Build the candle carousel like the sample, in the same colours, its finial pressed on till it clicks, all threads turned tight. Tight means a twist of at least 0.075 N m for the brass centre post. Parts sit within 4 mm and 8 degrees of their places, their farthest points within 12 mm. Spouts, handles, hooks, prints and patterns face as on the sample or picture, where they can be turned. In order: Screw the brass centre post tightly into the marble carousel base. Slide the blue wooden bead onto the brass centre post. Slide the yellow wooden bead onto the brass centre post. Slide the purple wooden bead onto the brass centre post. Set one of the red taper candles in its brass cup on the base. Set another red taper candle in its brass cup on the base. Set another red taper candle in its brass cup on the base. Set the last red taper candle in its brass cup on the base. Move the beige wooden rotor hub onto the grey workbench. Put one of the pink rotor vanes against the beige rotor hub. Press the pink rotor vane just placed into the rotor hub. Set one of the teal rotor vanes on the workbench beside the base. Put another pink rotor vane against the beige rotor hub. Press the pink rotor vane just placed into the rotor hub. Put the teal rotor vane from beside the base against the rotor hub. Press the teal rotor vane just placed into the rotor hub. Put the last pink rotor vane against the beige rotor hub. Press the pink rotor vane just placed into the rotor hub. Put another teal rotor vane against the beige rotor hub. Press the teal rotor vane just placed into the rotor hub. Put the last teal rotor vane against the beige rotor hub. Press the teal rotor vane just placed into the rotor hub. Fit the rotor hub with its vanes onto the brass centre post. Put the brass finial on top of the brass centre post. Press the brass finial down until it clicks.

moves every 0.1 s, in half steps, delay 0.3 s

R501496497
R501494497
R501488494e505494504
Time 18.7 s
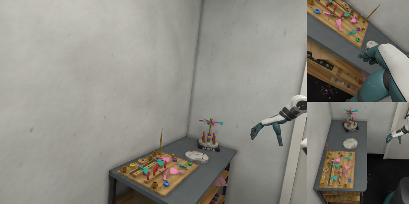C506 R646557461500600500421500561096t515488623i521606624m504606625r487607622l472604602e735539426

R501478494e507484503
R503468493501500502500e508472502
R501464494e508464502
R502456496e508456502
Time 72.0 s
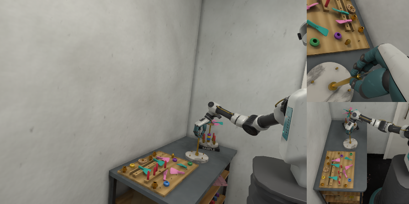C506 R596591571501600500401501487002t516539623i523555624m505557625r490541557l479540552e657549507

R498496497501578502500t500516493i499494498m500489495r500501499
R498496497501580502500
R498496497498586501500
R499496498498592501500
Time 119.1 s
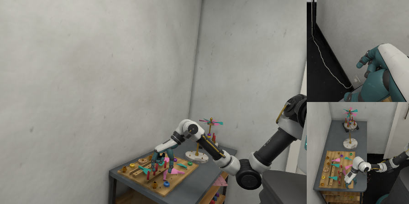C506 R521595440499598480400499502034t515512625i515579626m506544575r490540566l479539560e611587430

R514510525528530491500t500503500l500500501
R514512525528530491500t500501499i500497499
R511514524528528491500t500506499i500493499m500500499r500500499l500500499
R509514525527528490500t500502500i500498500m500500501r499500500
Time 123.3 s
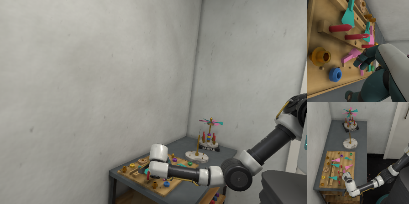C506 R531616467555582518469499595049t515516624i524578626m506580625r490540566l478539560e589579411

R507488500499528527500t500501500i500499500m500499500r500500501l500501500
R506488498500528526500t500505500i500497500m500497500r500500499l501500500
R506488498500528526500t500499500i500501500m500500501r500500501l500500501
R506490498502528525500t500499500
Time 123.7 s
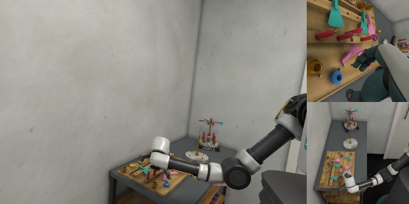C506 R531615467540592504490500600043t515518624i524575625m506577625r490540565l479539559e590579414

R506492498503528527500r500500501
R506494498505528526500
R505498497505528526500
R505500497507528526500
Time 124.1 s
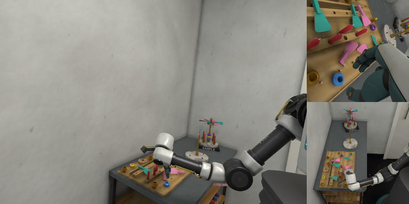C506 R532613467522598498511500599040t515520624i524574625m506575625r490540565l479539559e592581415

R505502497509528525500
R507504496511528524500
R504506495511528524500
R504508495513528523500
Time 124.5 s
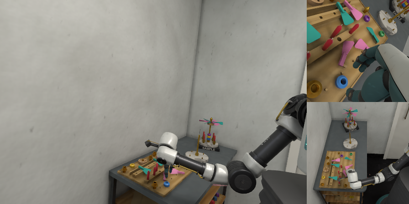C506 R532613467502600499531500595042t515519624i524575625m506575626r490540566l478539559e596583414

R504506495514528522500
R506508494514528522500
R504508495513524520500
R504506495513520516500
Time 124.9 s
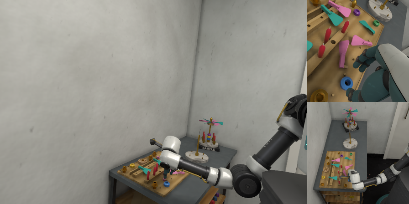C506 R532615467485599509550500586042t515519624i524575625m506575626r490540566l478539559e599585412

R502504496509514511500
R502500496507510507500
R501498497
hold
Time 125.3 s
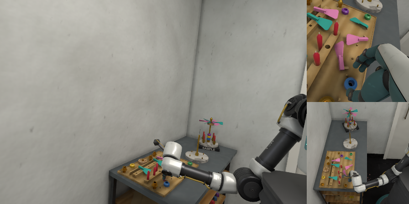C506 R532617467474594522565500576042t515519624i524575625m506575626r490540566l478539559e601586409

hold
hold
R502508499
R502520499
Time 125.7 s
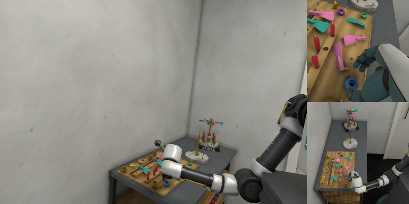C506 R532618467473593526568500573042t515519624i524575625m506575626r490540566l478539559e602587408

R502532499
R502538499i500501500m500499499
R502532499t500505500i500499500m500497499r500500499
R503520498t500502500i500498500m500498500r500501500
R503508498t500504500i500498500m500498500
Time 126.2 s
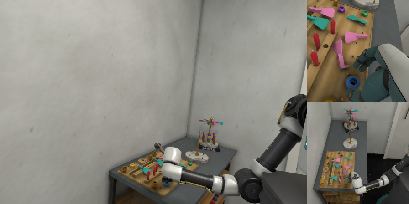C506 R532622467473593526568500573042t515519624i524575625m506575626r490540566l478539559e602587408

Rt500499500i500498500r500500501
R501496497t500504500i500499500m500499500r500499500
Ri500496500m500496500
Rt500504500m500496500
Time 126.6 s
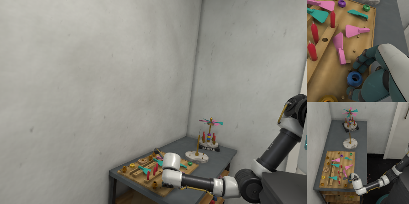C506 R532627467473593526568500573037t515521624i524574625m506573625r490541566l478539559e603587408

Rt500504500i500496500m500496500
Rt500504500i500496500m500496500
Rt500499500i500496500m501500500
Ri500496500m500501500
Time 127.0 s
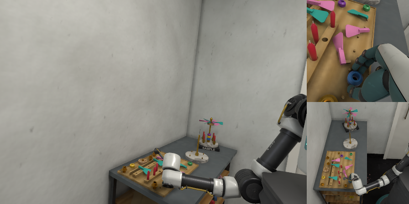C506 R532627467473593526568500573030t515525624i524570625m506569625r490540566l478539559e603587408

Rt500505499i499500500m500498499r500501500
Rt501511498i500499500m500496499r500501498l501500498
Rt501509498i500501499r500500497
Rt500505499i500499499m500497499r500500497l501500497
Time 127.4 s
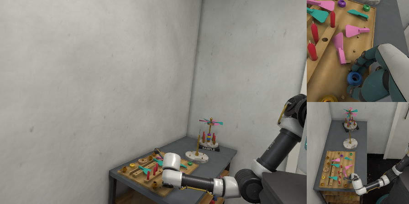C506 R532627467473593526568500573029t515524625i524567625m506569625r490540566l478539559e603587408

Rt500505499i499498499r500500497
Rt500506499i499497500m500496499r500500497l500500498
Rr500500497l500500498
Rt500507499r500500497l500500498
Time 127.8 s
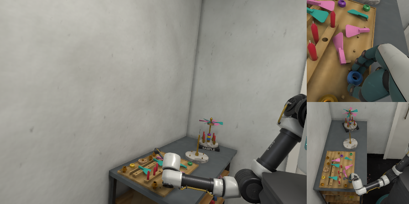C506 R532627467473593526568500573027t516527624i524568625m506569625r490540563l479539557e603587408

R502496499i500497499l501501498
R500492500m500495498r500501498l501501498
R499478506t500508498r500501498l500501498
R497462514500502500500t500509498i500497500m499494498
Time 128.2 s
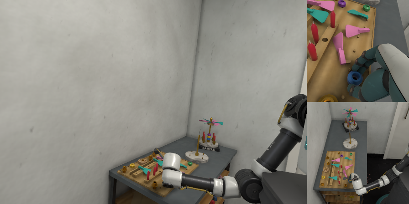C506 R532627467473593526568500573027t516527624i523568625m507569625r490540560l479539554e603587408

R497446528500504500500r499501498l500501499
R497432543500504500500l500501499
R500424559500506500500r499501499
R505420571501506497500t500509498i499497499r500501499
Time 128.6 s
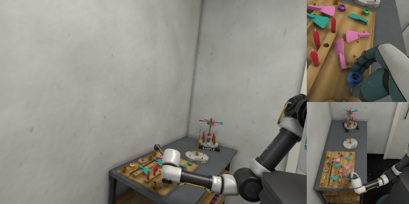C506 R532622470473593526569500573026t516527624i524567625m506569625r491541558l479540552e602587409

R513424578501506497500m500493498r500502499
R520426582502508499500
R527432582502508499500t500510497
R533434584502506499500
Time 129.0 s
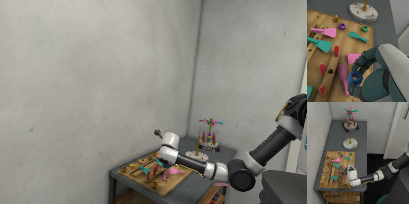C506 R532607483475593527572499570025t515528624i524567625m506569625r490542556l478541551e598583419

R537440583502506499500
R540440586502508499500t500510498
R544444586502508499500
R547448586502506499500
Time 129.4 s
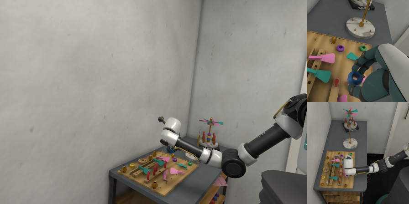C506 R538594502477593529575498566025t515528624i523567625m506568625r490543556l478541551e597578434

R551450586502506499500
R553452585502506499500
R557454584502508499500
R559456583502508499500
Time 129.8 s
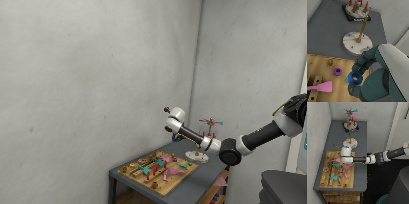C506 R547583521479593531578497562025t515528624i523567625m506568625r490543556l478541551e600571450

R562458584502506499500
R565462582502506499500
R567466578502508499500
R571468576502508499500
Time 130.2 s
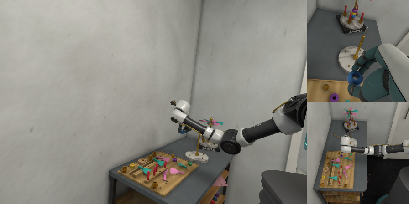C506 R559574539481593532581496558025t515528624i523567625m506568625r490543556l478541551e606563463

R577472574502506499500
R581478566502506499500
R583486558502506499500
R580494546502506499500
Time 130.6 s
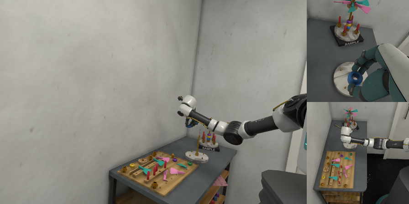C506 R573568557484593533584495554025t515528624i523567625m506568625r490543556l478541551e613554473

R565502530500504500500
R548506514500504500500t499510497
R527508504
R511506498
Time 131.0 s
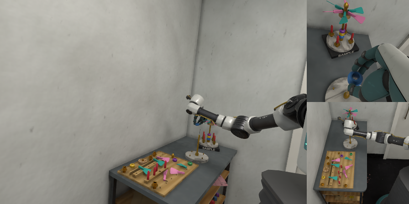C506 R590567569486593534586494550025t515528624i523567625m506568625r490543556l478541551e625547480

R502504496
hold
hold
hold
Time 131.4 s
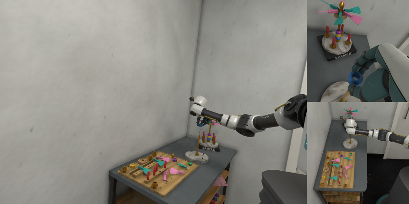C506 R595569571486593534587495549025t515528624i523567625m506569625r490543556l478541551e632545482

hold
hold
R500494493
hold
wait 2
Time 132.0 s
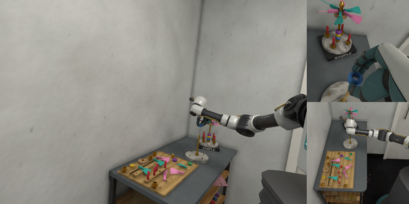C506 R595569571486593534587495549025t515528624i523567625m506569625r490543556l478541551e632545482

R504504495504500499500
R506516494508500502500
R507536493508500502500
R507552493508500502500
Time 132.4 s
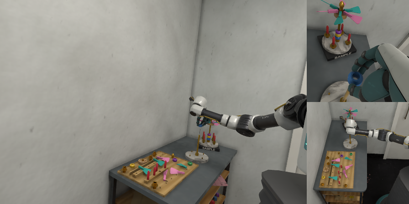C506 R594569570486593535587494549025t515528624i523567625m506569625r490543556l478541551e632545482

R503558493
R501558494
R499560496
R501566497
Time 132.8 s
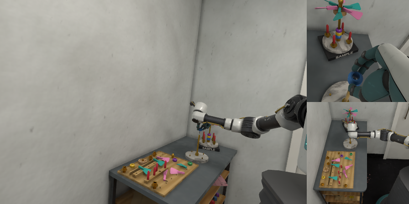C506 R595578570486590540587492549025t515528624i523567625m506569625r490543556l478541551e638547481

R501582497
R502594496
R501598494
R501594494
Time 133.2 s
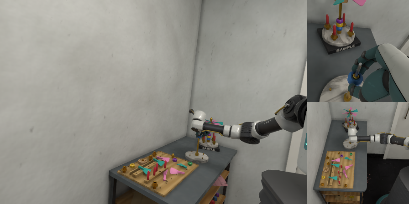C506 R595592570485590540587492549025t515528624i523567625m506568625r490543556l478541551e636554478

R502578496
R502558496t500509498m501492497
R502532496
R501514494
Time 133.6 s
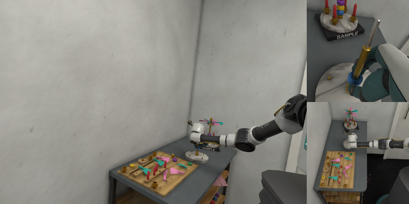C506 R595613570485590540587492549025t515528624i523567625m506568625r490543556l478541551e627562472

R501502494
hold
hold
Rt500505499i500498500m500496499
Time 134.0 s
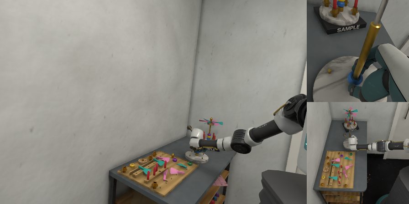C506 R595620570486590541587492549025t515527624i524566625m507568625r490543556l478541551e621564469

Rt499500500i500500501m500499500
R502500496t500498500i500502500m500502500
Rt500496500i500504500m500504500
Rt500493500i500506500m500506500r500499502l500499502
Ri500507500r500496503l500499504
Ri500504500m500502500r500499505l500499503
Ri500501500r500499503l501499505
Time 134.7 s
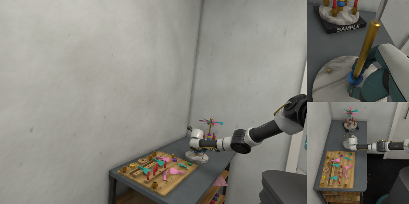C506 R595621570486590540587492549030t515525624i524569625m507570625r490543556l478541551e621564469

R502492496r500501505
Rl501499504
R503488493l500500502
R505480490r500500502
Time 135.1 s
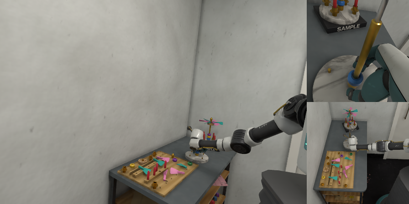C506 R595621570485590540587492549041t515519624i524575625m507575625r490541560l478540555e621564469

R511466481l500500501
R515452469501498502500
R516444459501494502500t500499500i500501500m499501500r500499501
R509448444500488500500
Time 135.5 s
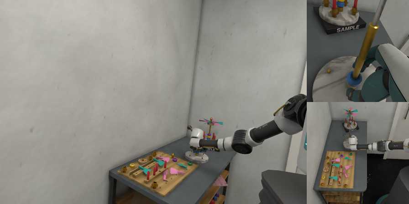C506 R596619569486590540587492549041t515519624i524574625m507575625r490541564l478539559e624564469

R501456435500484500500
R494472428500478500500
R489488421497476499500
R489502431497478499500
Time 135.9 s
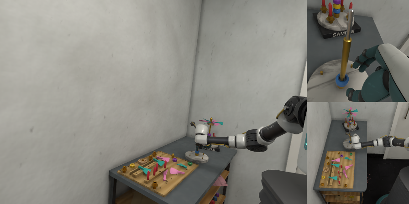C506 R598609562483590541585492552042t515519624i524575625m506575625r490540566l478539560e644561473

R491508453497484499500
R494506476
R496500491
hold
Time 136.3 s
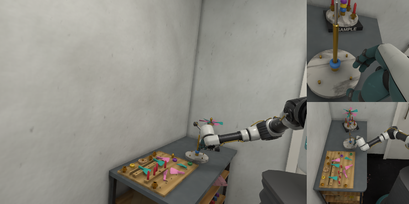C506 R596607547478590538576492565042t515518624i524575625m506575625r490540566l478539560e659547479

hold
hold
hold
hold
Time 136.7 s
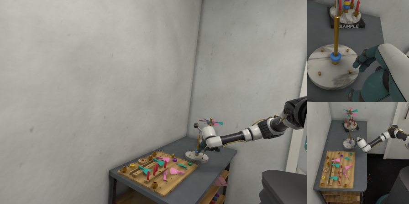C506 R595608544476590536573492568042t515518624i524575625m506575625r490540566l478539560e661546479

R498496501
hold
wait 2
B502498502
B508489509
